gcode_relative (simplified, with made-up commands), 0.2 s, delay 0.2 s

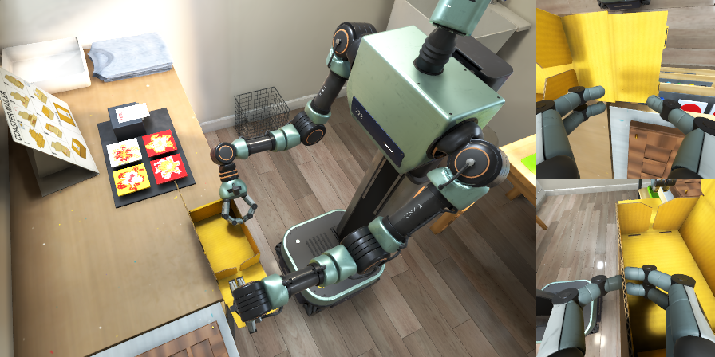R 494 -43 48, 4 79 -61, 100 -5 0, 0, tips 0 -10 128, 12 5 129, -12 6 129. L 594 194 47, -1 -22 -97, 5 97 -22, 52, tips 0 36 134, 12 -33 133, -12 -34 133. Base. Camera 700 420 1028, -30 -49 -82, -90 43 7

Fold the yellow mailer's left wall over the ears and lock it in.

T1 G91 G1 X2.3 Y-3.8 Z-5.0 A-0.2 B0.2 C0.0 S0.0
T1 M100 (index) 0.0 -1.3 0.5
T1 M100 (middle) 0.0 -1.3 -0.5
T2 G91 G1 X0.2 Y0.2 Z-0.6 A0.0 B0.0 C0.0 S44.4
T2 M100 (thumb) 0.0 -2.7 -0.9
T2 M100 (index) 0.0 2.1 0.1
T2 M100 (middle) 0.0 2.2 0.1
